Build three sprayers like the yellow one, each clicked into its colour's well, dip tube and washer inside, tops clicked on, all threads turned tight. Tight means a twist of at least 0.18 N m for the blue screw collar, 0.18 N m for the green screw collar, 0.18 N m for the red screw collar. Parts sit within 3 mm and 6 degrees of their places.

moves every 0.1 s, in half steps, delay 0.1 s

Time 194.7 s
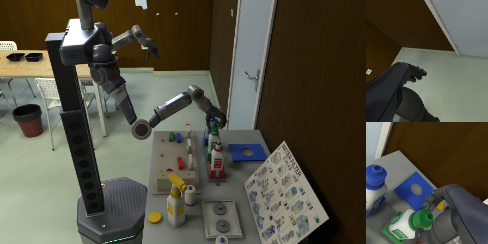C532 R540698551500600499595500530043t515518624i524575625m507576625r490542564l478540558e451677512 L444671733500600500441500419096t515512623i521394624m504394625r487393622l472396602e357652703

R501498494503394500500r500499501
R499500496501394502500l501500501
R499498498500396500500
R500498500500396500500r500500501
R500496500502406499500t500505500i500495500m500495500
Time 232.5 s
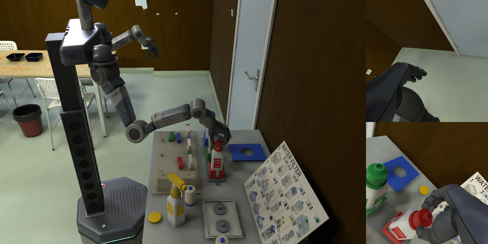C532 R541699517500600500596500527033t515523625i524571626m506570626r490540566l478539560e447680512 L444671732500600500441500419096t515512623i521394624m504394625r487393622l472396602e357652703

R497504500t500504499i500498499m500497499r500500499
R496504498502504499500r500500497l501500498
R497502500502520499500
R497502500501540502500r500500497l501500497
R497502500500568503500r500501497
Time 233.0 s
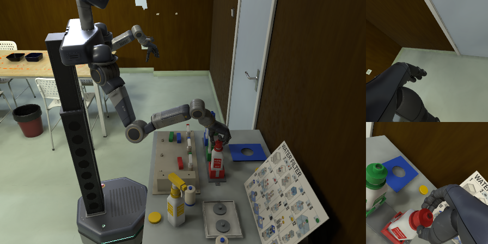C532 R541699517501600500598499519031t514524624i524570625m506570626r490540563l479539558e446680513 L444671733500600500441500419096t515512623i521394624m504394625r487393622l472396602e357652703

R497502500500592500500
R497502500500602500500t502503500i499498500l500501499e513504532
R497502500500600500500
R499502498500580500500
R499500498500556500500
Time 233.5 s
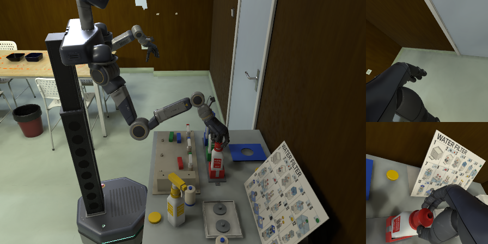C532 R541699517500600501580500440032t515524624i524571625m507570626r490541561l479540556e449682521 L444671733500600500441500419096t515512623i521394624m504394625r487393622l472396602e357652703

R497500500498530501500
hold
hold
hold
R496502498500502500500t502511497i499494499m499492497
R496504498500504500500t503522493i499489497m499487495r500500499l500500499
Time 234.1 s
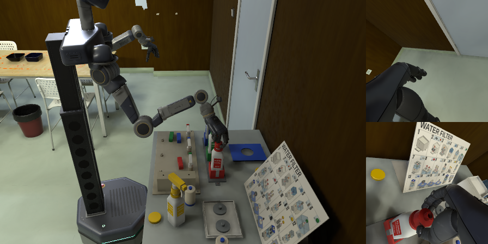C532 R541700517500600500568500426032t515524625i524570625m507571626r490541561l479540555e452681523 L444671733500600500441500419096t515512623i521394624m504394625r487393622l472396602e357652703

R496506498500506500500t504532488i498484495m499482493r500501498l500501498
R496508498500510500500i498484495r500501497
R496508498501514502500m499482493l500501498
R496506498501518502500r500501497l500501498
R495506496501520502500i498484495l500501498
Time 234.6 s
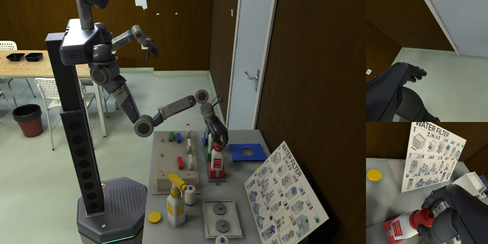C532 R541700517501600500562499422028t515526624i524569625m507570625r490542558l478541553e453680524 L443671733500600500441500419096t515512623i521394624m504394625r487393622l472396602e357652702

R495506496501522502500
R495506496501522502500
R495506496501520502500
R495506496501520502500
R495506496501522502500
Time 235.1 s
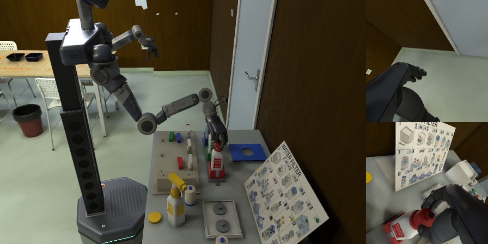C532 R542700517501600500547500412028t514526624i525568625m506570625r490543556l478542551e457678526 L444671733500600500441500419096t515512623i521394624m504394625r487393622l472396602e357652702

R495506496500522500500
R495506496500522500500t507531488m499481493
R495506496501522502500
R495506496501520502500
R494506495501514502500t510531488
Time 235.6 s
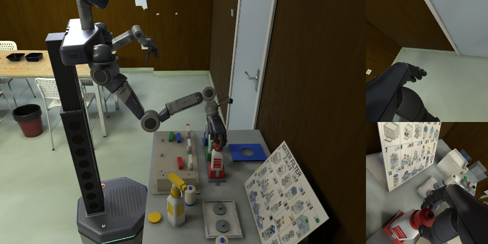C532 R542700518501600500529500404027t511527623i525568625m506570625r490543556l478542551e460676529 L444671733500600500441500419096t515512623i521394624m504394625r487393622l472396602e357652703

hold
hold
R495500496t509524492i497488497m500486495
R495496496t503508498i499496499m500495498
Rt499499500i500501500m500501500
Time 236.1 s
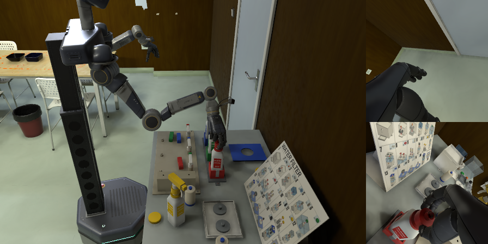C532 R542700517501600500524500403027t512526624i525568625m506570625r490543556l478542551e461675529 L444671733500600500441500419096t515512623i521394624m504394625r487393622l472396602e357652702

Rt499498500i500502500m500502500
R496496498t500498500i500503500m500503500
Rt500497500i500504500m500504500
Rt502494500i499506500m500503500r500499502l500498503
Rt503496500i498505500r500498506l500499503
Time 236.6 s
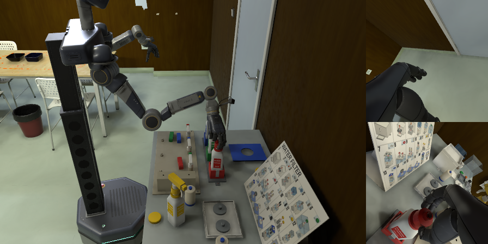C532 R541699517500600500523500403035t511523624i526572625m506573625r490543556l478542551e462675529 L444671733500600500441500419096t515512623i521394624m504394625r487393622l472396602e357652703

Ri498501501r500499504l500499504
Rr500499502
R499504498t501500501r500500502
R499512498l500500502
R499518498
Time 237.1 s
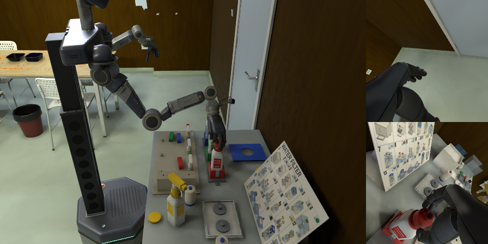C532 R541700517500600500523500403041t514519624i524575626m506575625r490541561l478540556e462675529 L444671733500600500441500419096t515512623i521394624m504394625r487393622l472396602e357652703

R500516497r500500502
R500510497l501500501
Rr500499503l501499502
Rl501500501
Rt501505500i500494500m500496500l500499501
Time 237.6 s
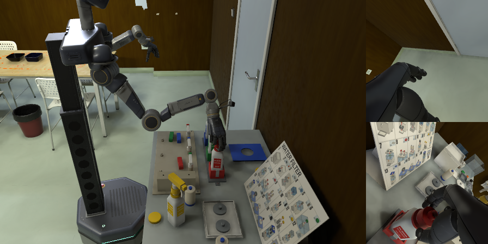C532 R542703517500600500523500403041t514519625i524575626m506575625r490541564l478540558e461675529 L444671733500600500441500419096t515512623i521394624m504394625r487393622l472396602e357652703

Rt501506500m500495500l500499501
Rt500506500i500493500m500495500
Rt500505500i500498500m500495500
Rt500500499m500495500
Rt501509498i499494498m500497499
R497500500t502523493i498486496m500491496r500500498l501501498
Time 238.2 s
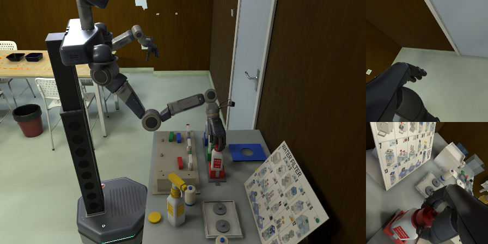C532 R542703517500600500523500403032t515523625i524570626m506569626r490540566l478539560e461675529 L444671733500600500441500419096t515512623i521394624m504394625r487393622l472396602e357652703

R497500500t503528491i498485496m500489495r500500497
Rl501500497
Ri498485496m500489496r500500497l500500497
Rr500500497
Rm500488496r500500497l500500498
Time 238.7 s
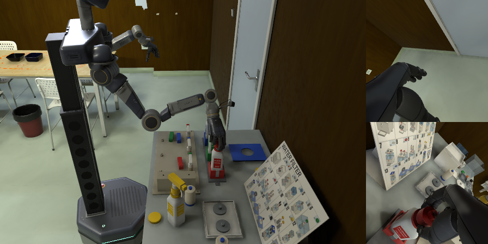C532 R542703517500600500523500403028t515525624i524568626m506569625r491540562l479540556e461676529 L444671733500600500441500419096t515512623i521394624m504394625r487393622l472396602e357652702

Rr500500497l500501498
hold
Rr500501497l500501498
hold
R499494498498494501500r499501498l500501498
R499490498498488501500e497500490
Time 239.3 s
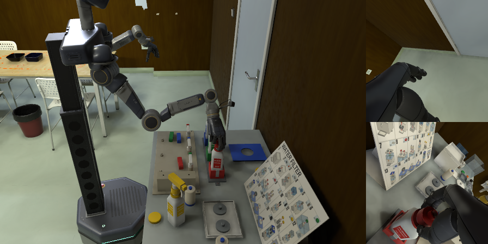C532 R542703517500600500524500403028t515525624i524568626m506569625r491541557l479541552e461676529 L444671733500600500441500419096t515512623i521394624m504394625r487393622l472396602e357652702

R499486498500486500500t502528491i498484495m500487495r499501499e495502486
R499480498502484499500t502531488i497482494m500486494r500502499
R499476498500486497500t502535486i497480493m500485493l500500499
R499474498t501536486m499484493
R493488500500498500500
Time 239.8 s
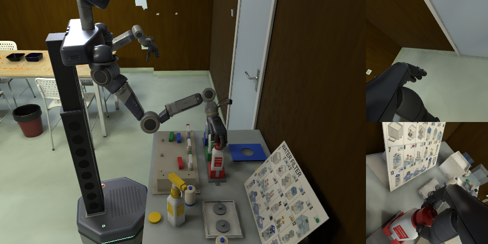C532 R542700517501600500536500407028t516525624i524568626m506568625r490543556l478542551e459677527 L444671732500600500441500419096t515512623i521394624m504394625r487393622l472396602e357652703

R497498500
hold
hold
hold
hold
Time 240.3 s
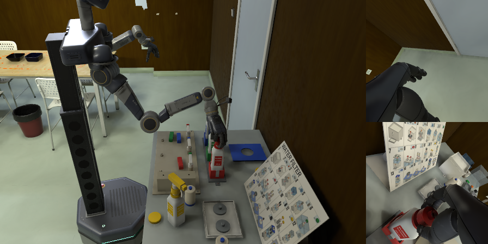C532 R542699517500600500536500407028t515525624i524568625m505568625r490543556l478542551e459676527 L444671733500600500441500419096t515512623i521394624m504394625r487393622l472396602e357652703

hold
R496500498
hold
hold
hold
R499502498500496500500t504541481i497478492m500481491
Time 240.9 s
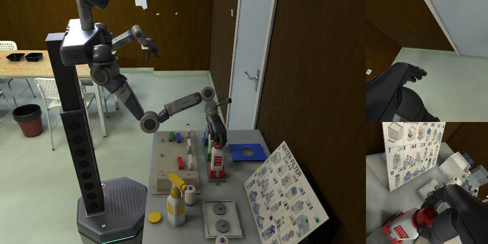C532 R541700517500600500536500407028t515525624i524568625m505568625r490543556l478542551e459677527 L444671733500600500441500419096t515512623i521394624m504394625r487393622l472396602e357652703

R499508498500492500500t504542480i497477491
R497516500
R496524498500498500500
R496528498t505542481i496477492m501480491
R496528498
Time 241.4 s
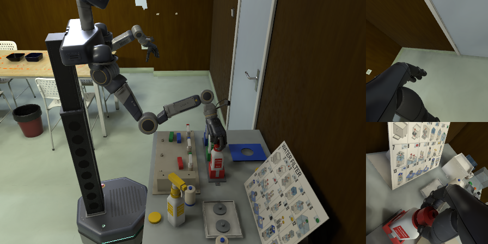C532 R541703517501600500540499408027t514526624i525567625m505568625r490543556l478542551e457678527 L444671733500600500441500419096t515512623i521394624m504394625r487393622l472396602e357652703

R494538499
R493546497t506542480m499481492
R493546497
Rt504533487i497483495m499486495
R494532499t501512497i499494499m500495499
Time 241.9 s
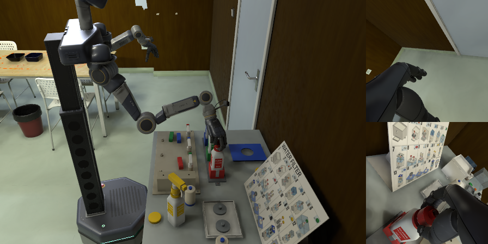C532 R542704517503600498540497408027t514525624i525567625m506568623r490543556l478542551e456679527 L443671733500600500441500419096t515512623i521394624m504394625r487393622l472396602e357652703

R494520499t500499500i500501501m501501501
R496506498505500506500t500499500i500503501m501502501
R497496500t500498500i500504500m501504501
R497494500t500497500i500505500m500505501
Rt501494500i499507500m500509501r500498504l501499504
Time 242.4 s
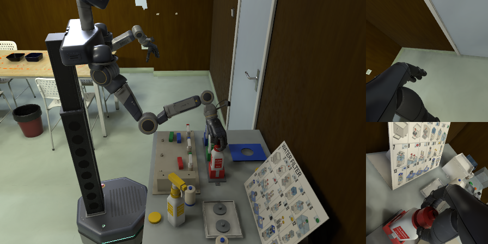C532 R542704517500600500540500408034t514522624i525570625m507571624r490543556l478542551e457678527 L444671733500600500441500419096t515512623i521394624m504394625r487393622l472396602e357652703

Rt501496500i499504500r500499504l500499503
Rt501498500m500502501r500498507l501498505
R499496498t500501500m500498501l500499503
R499480498r500500504
R499460498r500500502l500500502
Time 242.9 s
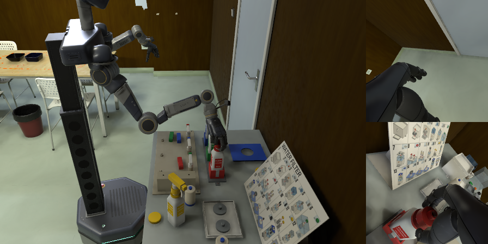C532 R541703517500600500540500408042t515518624i524575625m507576625r490540563l478540556e457678527 L444671733500600500441500419096t515512623i521394624m504394625r487393622l472396602e357652703

R497450500r500500502
R497450500500498500500t500504500i500496500m500496500r500499502l501499503
R496450501500488500500t500505500i500495500m500495500
R492456506500476500500i500495500m500495500r500500501
R485470513500470500500t500504500i500495500m500495500e489502485
